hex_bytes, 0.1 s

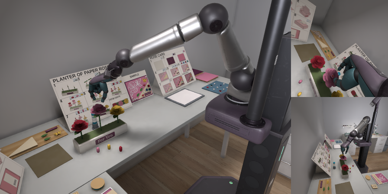R -220 414 837, -11 99 5, -95 -13 30, 14, tips 16 26 124, 15 67 125, 6 43 74, -10 40 65, -21 39 59. Base. Camera 645, -1 44 90, 100 2 0

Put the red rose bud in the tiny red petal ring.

82A7BB7FF80E82371ADD18008008008008008008027FF7EC8008008008028007EE800800800
